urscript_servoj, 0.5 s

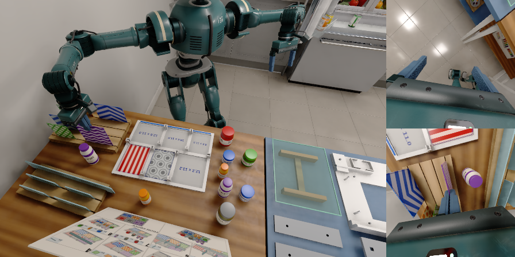R joints 61 94 -54 84 -89 98 -64, 338 -608 139, -1 1 -100, 82 -58 -1, 1. L joints 97 79 -75 135 92 -95 57, 356 292 185, 30 0 -95, 1 -100 0, 110. Torso joints 366. Base. Camera 906 -456 710, -55 29 -78, 42 91 3
servoj([1.0726, 1.6444, -0.9371, 1.4635, -1.5457, 1.7168, -1.1226]) # right
rq_move(253) # right
servoj([1.6875, 1.3756, -1.3084, 2.3631, 1.6030, -1.6536, 0.9894]) # left
rq_move(0) # left
set_torso([0.366])
set_base([0.000, 0.000, 0.0000])

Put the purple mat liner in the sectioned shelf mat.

servoj([1.2408, 1.7337, -0.9285, 1.6161, -1.5168, 1.8525, -1.0508]) # right
rq_move(255) # right
servoj([1.6890, 1.3767, -1.3069, 2.3636, 1.6052, -1.6547, 0.9890]) # left
